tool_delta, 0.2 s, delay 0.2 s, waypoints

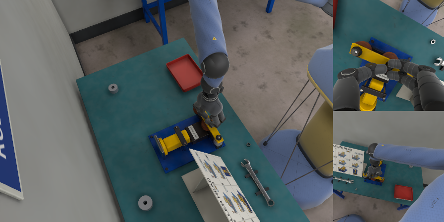R 90 1064 577, 0 100 -1, 72 0 -69, 0, tips 0 -15 158, 15 8 159, -15 7 159. Base. Camera 1182, -7 86 51, 100 8 0

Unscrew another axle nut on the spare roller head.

R499501501500500413501t500508496i500497498m500497499 B500500501
